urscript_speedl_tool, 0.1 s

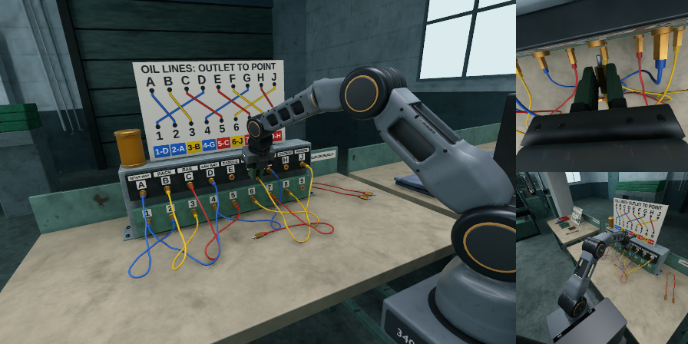R -24 277 855, -17 91 39, 92 0 39, 15. Base. Camera 452, -2 30 95, 100 5 0

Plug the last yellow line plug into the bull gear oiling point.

speedl(in_tool([0.014, 0.002, 0.017, 0.00, 0.00, 0.00]), a=5)
rq_move(255)
set_base([0.000, 0.000, 0.00])
